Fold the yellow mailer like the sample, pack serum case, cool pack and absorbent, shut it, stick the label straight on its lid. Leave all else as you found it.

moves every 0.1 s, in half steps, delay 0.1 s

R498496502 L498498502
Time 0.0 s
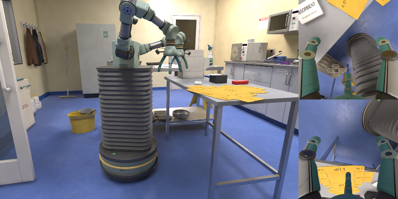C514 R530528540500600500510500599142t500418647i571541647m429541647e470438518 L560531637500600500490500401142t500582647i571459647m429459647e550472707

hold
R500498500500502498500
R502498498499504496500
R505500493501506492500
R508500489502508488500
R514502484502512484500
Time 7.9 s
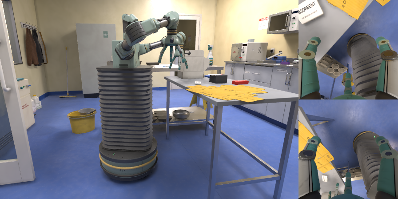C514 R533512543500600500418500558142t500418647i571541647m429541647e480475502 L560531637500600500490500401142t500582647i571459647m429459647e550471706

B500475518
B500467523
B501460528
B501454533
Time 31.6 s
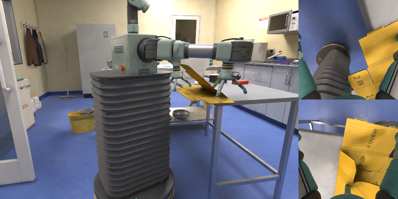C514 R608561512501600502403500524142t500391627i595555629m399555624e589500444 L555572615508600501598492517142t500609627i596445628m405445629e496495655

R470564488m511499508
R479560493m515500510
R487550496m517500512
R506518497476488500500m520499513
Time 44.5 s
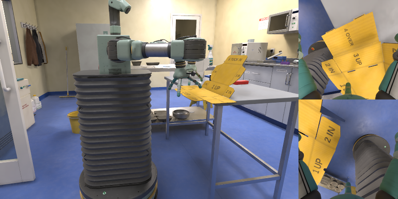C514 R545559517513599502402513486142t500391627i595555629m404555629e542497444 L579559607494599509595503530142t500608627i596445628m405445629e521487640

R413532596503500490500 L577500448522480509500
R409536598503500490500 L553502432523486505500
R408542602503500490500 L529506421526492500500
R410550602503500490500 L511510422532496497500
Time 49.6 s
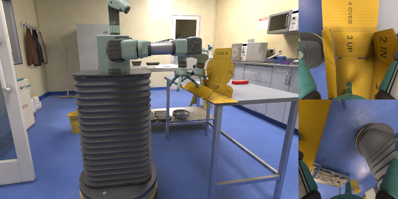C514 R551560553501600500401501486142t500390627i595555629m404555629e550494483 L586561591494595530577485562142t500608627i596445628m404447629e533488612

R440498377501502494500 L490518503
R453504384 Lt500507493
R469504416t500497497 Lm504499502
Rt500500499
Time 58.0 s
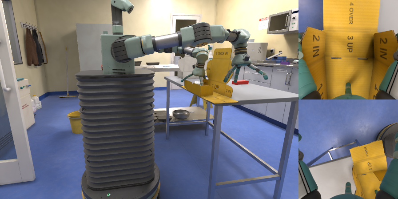C514 R620540491504598479423517561142t500391627i595555629m404555629e555481471 L586561591494595531576484563142t500609628i595445629m405445629e534488613

R508528525504490501500 L494510501507502503500
R516558542510480503500 L490518501511502504500
R516586542519474503500 L488520504515504506500t500504495m504501503
R507600523523474503500 Lm503501503
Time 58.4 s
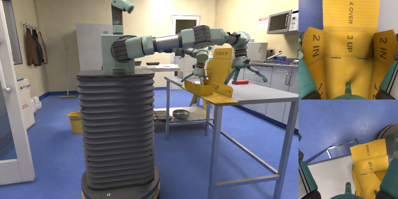C514 R622545495504598482419514557142t500391627i595555629m404555629e556483474 L586561591495595530576484563142t500608628i595445629m406445630e534487613

R480594503521480503500 Li503498497
R450574491516490502500 Lt500505495
R413544497512504500500
R390518508508520501500 Lm506501504
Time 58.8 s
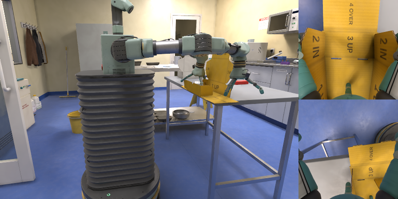C514 R620559496504600492414508550142t500391627i595555629m404555629e556492469 L586561591495595531576484563142t500607628i596444628m404445628e534487614

R381504530506534501500 Lt500504496
R386498551505544503500 Lt500503498
R400500579503548504500 Lt500502499i501500499
R421502598501548504500m498509495 Lt500502498
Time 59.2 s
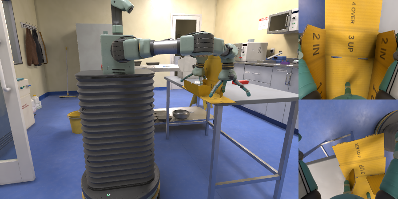C514 R603560500503600495425506566142t500391627i595555629m406549633e553492453 L586561591495595530577484562142t500608628i596444628m407444630e534487614

R460502613500546502500m497507494 Lt500501499m502502502
R492504610500540500500m497507494 Li500500499
R508504584500528500500 Lm501502502
R506500542500514500500m496504495
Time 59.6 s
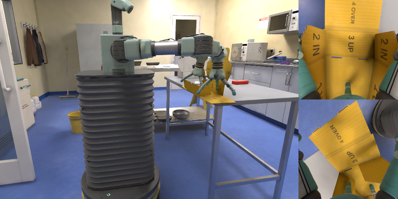C514 R597561516501600495443505582142t500391627i595555629m407556629e555494460 L586561591495595530577484562142t500609627i595445629m406444629e534488614

R491494483500498500500m495502495
R480488434500488502500 Li504498496
R487486401500482502500
R499490395500480502500m495501496 Li505498496m503503504
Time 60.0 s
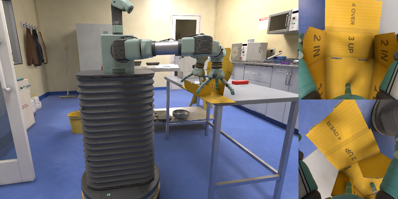C514 R596560514501600495443505582142t500391627i595555629m406557629e555494462 L586561591494595531577485562142t500609627i594446630m404444628e534488613

R505494422500484502500m495500496 Li505498496m503504504
R505498455m498499499 Li504498496
Rm501498501
Rm501499501 Li500500499m503504504
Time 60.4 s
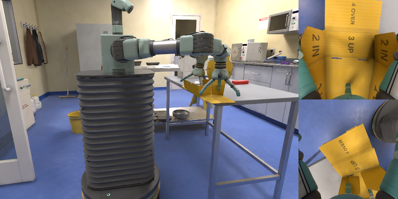C514 R596560503501600495436504577142t500391627i595555629m403556628e552493451 L586561591495595531577484562142t500609627i598444627m404444628e534488614

R500498498 Li500500499
hold
Lm504504504
Lm504505505
R492500499502502498500 Li504498496
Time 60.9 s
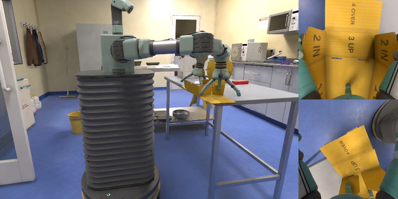C514 R596559502501600495436504577142t500391627i595555629m405555629e552492451 L586561591494595531577485562142t500609627i594446630m404444628e534488614

R463502493507512491500 L496520503511500504500i504497496
R429506484512524484500 L496522503
R400510478517532479500 L496522503508502503500
R387512474521536479500 L496524503508502503500
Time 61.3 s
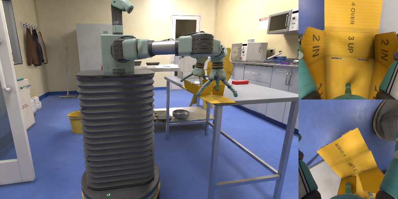C514 R591560501505600498442505581142t500391627i595555629m405555629e550494446 L586561591494595530577485562142t500609627i597444627m404444628e534488614

R379522473528536482500 L496524503507502503500
R375534474532534485500 L496524503
R373548474537530489500 L496524503
R375558476539526488500 Li500501500
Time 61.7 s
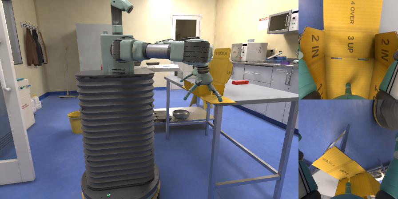C514 R573564497516598510458498591142t500391627i595555629m405555629e541500428 L586562591495596529578486561142t500609627i597443627m404445628e534488614

R390572478535522491500
R410586481531520491500 Li499501500
R441602486521516495500
R474612490513512494500 Li500499499
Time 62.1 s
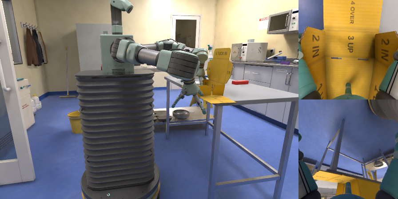C514 R557575494524594525469483594142t500391627i595555629m405555629e527511414 L586562591495596529578486561142t500609627i595446629m404445628e534488614

R505608495e484552502
R532592497502504498500 Li503497497
R557562504
R569528504
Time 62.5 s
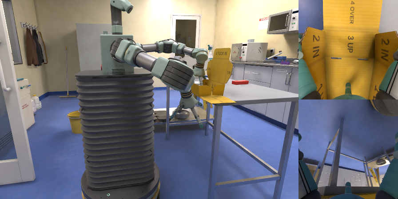C514 R557591493527592528472480594142t500391627i595555629m405555629e522520412 L586562591495596528578486561142t500609627i596445628m404445628e534488614

R557490504 Li501499499
R535458503 L494522503509500505500
R514438500
R504428499 Li499501501
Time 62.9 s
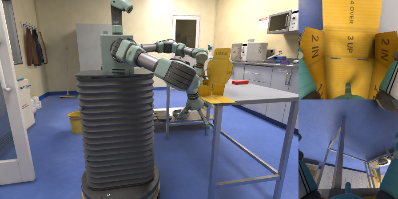C514 R566591494527592527473480594142t500391627i595555629m405555629e524521414 L586562591495596528578486561142t500609627i598443626m405444628e534488615

R500424498500500502500 Li498502502
R500422498499500506500 Li498502502
R498414500499500508500e510454497
R499408504499500508500e514448502 Li499501501m503505505
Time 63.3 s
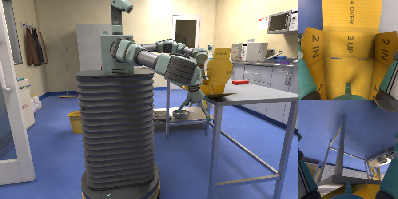C514 R566580493526593527473480594142t500391627i595555629m406554630e525516413 L586562591495596528578486561142t500609627i596445628m405445628e534488615

R497404510499498508500m498501498
R494404517499498508500
R493406523495498507500
R492408531491500505500m498502497 Lm504505504
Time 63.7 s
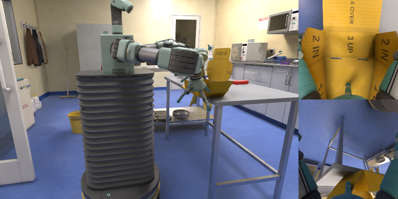C514 R565566494521594527474479594142t500391627i595555629m406554630e527508413 L586562591495596528578486561142t500609627i595445629m404445629e534488615

R491410538482500505500m497503497
R492416540476502503500
R494438531480502501500m497503497
R497464519 Lm503505504
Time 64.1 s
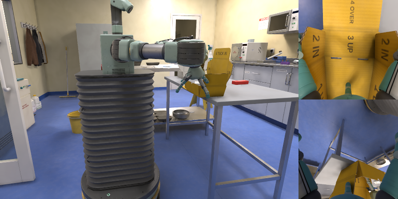C514 R564552499519596518474487596142t500391627i595555629m404555629e534500420 L586562591495596528578486561142t500609627i596445629m405445629e534488615

hold
Rm499502498 Li500499500
hold
Rm500502498
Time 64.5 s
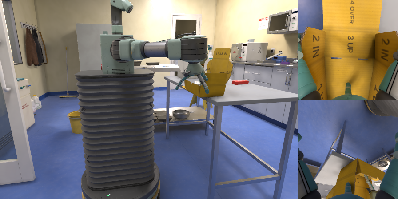C514 R564550500519597515475490596142t500391627i595555629m403556628e537497424 L586562591495596528578486561142t500609627i597444628m405445629e534488614

Li498501501
Rm500501499 Li497501502
Lm503505503
R501500504m498502497
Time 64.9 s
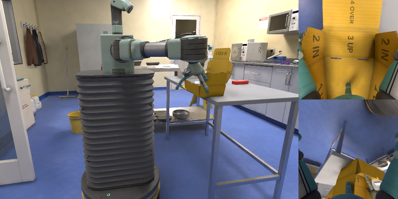C514 R564549501519597515475490596142t500391627i595555629m406555629e537497424 L586562591495596528578486561142t500609627i594445629m405445629e534488615

hold
Lt500499500m502504503
Rm496503496 Li501499499
Rm495503495
Rm495503495 Lm502504503
Lt500501500i501499499
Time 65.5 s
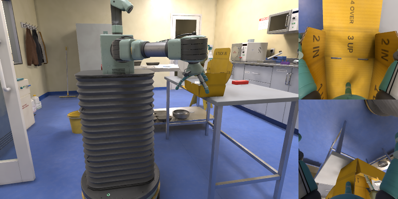C514 R564550501519597515475490596142t500391627i595555629m405555629e538497424 L586562591495596528578486561142t500608627i595445629m405445629e534488615

Rt500501501i499500501m498501497
R508494503497492496500t500510508i491495506m508495505 Lm502504503
R525490504493484493500t500512510i488494508m511494508
R541486504490472487500t500512510i489494508m511494509
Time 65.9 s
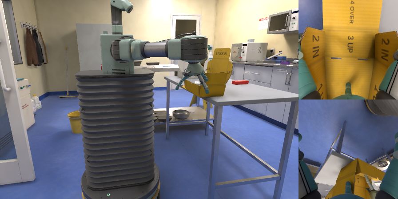C514 R564550501520597515475490596142t500394629i593554630m408553631e538497424 L586562591495596528578486561142t500609627i596444628m405445629e534488615

R553482504486464484500t500511509i490494508m511494509 Li499501501
R559478503485458482500t500511507i490494508m511494508
R561476505483456480500t500512507i489494508m512494507
R562474507481456481500t500511505i489494506m511494504 Li499501501
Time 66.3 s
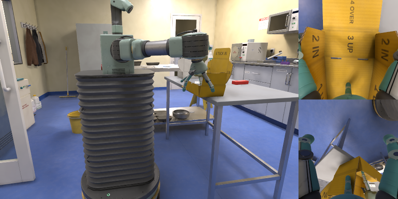C514 R571547501524596513459498591142t500409642i580546641m422544642e539494426 L586562591495596528578486561142t500610627i596444628m405445629e534488615

R560474511481456481500t500508503i489494504m509495502
R561472513479456483500t500506502i490494502m511494501e517464530 Lm501503502
R560472511479456483500t500505501i489493501m510495500e514464528
R560470511479456483500t500505500i490494500m510495500
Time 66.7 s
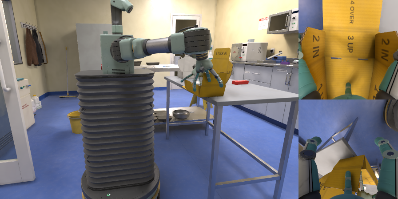C514 R580544502531595510439512579137t500421647i567539647m436536647e541490430 L586562591495596528578486561142t500610627i596445629m405445629e534488615

R558470508479458483500t500508499i491495499m509495499
R558468510477458483500t500509499i491495499m509495499
R556468510477458483500t500510500i490494500m509495500
R545470520481466483500t500509500i489494500m505497500 Lt500499500i499500500
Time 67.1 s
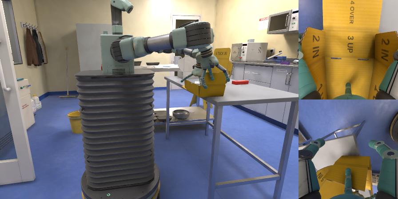C514 R590539503537593507425525561112t500430647i554531646m449529647e543484434 L586562591495596528578486561142t500610627i596445629m404445628e534488615

R531474534487478484500t500509500i495497500m505497500 Lt500499501
R517480546494490485500t500509500i495497500
R508490553498496486500t500510500 Li501499499
R506500554500500488500t500499500m502499500 Li502498498
